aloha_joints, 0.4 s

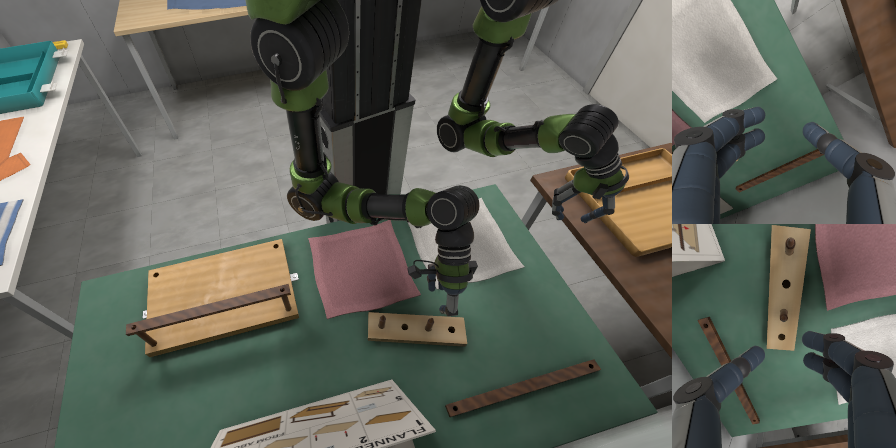R joints -35 -8 127 149 92 44, 396 -72 1008, 0 0 -100, -95 32 0, 36, tips 0 -27 145, 12 26 147, -12 26 146. L joints 6 -12 143 -24 -96 -151, 373 293 1068, 0 0 -100, 72 70 0, 36, tips 0 27 145, 12 -26 147, -12 -26 146. Torso joints 732. Base. Camera 643 -404 1773, -56 22 -80, 41 91 -4
[0.096, -0.216, 2.488, -0.417, -1.678, -2.642, 0.28, 0.000, 0.027, 0.145, 0.012, -0.026, 0.147, -0.012, -0.026, 0.146, -0.607, -0.138, 2.221, 2.597, 1.613, 0.772, 0.29, 0.000, -0.027, 0.145, 0.012, 0.026, 0.147, -0.012, 0.026, 0.146, 0.732, 0.000, 0.000, 0.000]

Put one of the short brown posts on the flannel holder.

[0.095, -0.216, 2.487, -0.418, -1.678, -2.642, 0.28, 0.000, 0.027, 0.145, 0.012, -0.026, 0.146, -0.012, -0.026, 0.146, -0.609, -0.185, 2.067, 2.555, 1.486, 0.965, 0.29, 0.000, -0.028, 0.146, 0.012, 0.026, 0.147, -0.012, 0.026, 0.146, 0.732, 0.000, 0.000, 0.000]
